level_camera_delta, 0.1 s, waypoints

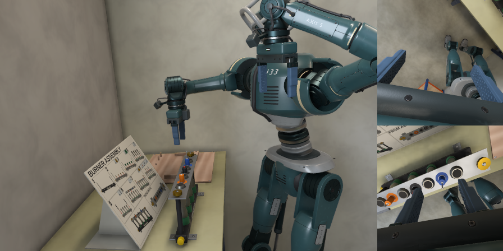R -63 353 1248, 1 100 0, 29 0 96, 60. L 222 140 894, 0 100 0, -39 0 92, 110. Base. Camera 615, -2 24 97, 100 8 0

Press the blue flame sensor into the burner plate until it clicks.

R479481506500500501500 L500500500501500500500 B500500500
